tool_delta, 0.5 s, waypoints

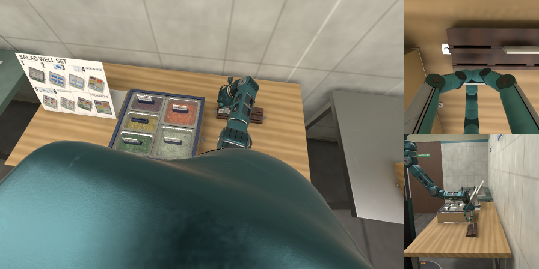R 121 769 484, 0 100 1, 79 0 -61, 1, tips 0 -8 152, 6 4 152, -10 6 153. Base. Camera 846, 0 91 41, 100 0 0

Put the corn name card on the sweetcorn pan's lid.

R475452400499499500499t500507496i490495494m515492492
